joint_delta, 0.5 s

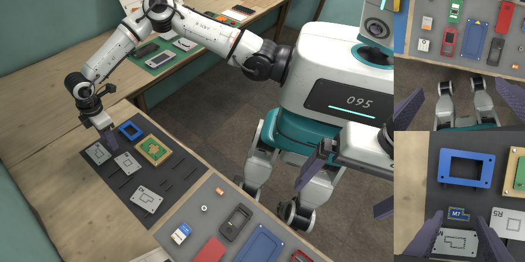R joints -2 109 -31 76 -61 65 -4, 311 -674 32, 0 0 -100, 37 93 0, 58. L joints 121 9 -85 87 121 -100 82, 373 -17 286, 0 0 -100, 0 -100 0, 128. Torso joints 317. Base. Camera 618 -199 681, -57 -24 -78, -38 92 0

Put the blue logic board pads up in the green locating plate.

R494488496502492485502500 B500500500
